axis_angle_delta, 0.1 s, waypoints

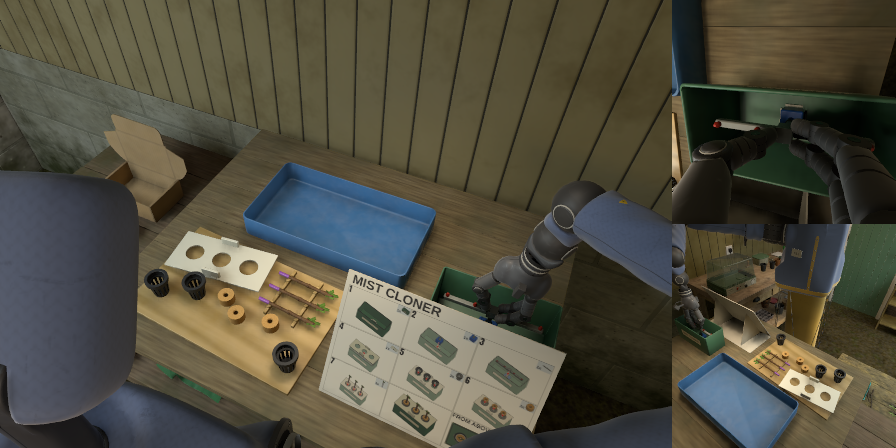R 631 -456 119, 5 19 -98, -25 -95 -20, 16, tips 0 -20 176, 15 18 177, -15 18 178. Base. Camera -39 -230 1068, 67 13 -74, 18 -98 -1

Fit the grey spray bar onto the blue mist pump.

position: -0.1 0.0 -2.5; rotation: -0.80 0.30 -0.52 0.4; gripper: 0.1; thumb: 0.0 1.2 -0.5; index: 0.0 -0.9 -0.3; middle: 0.0 -1.1 -0.4
base: 0.0 0.0 0.0
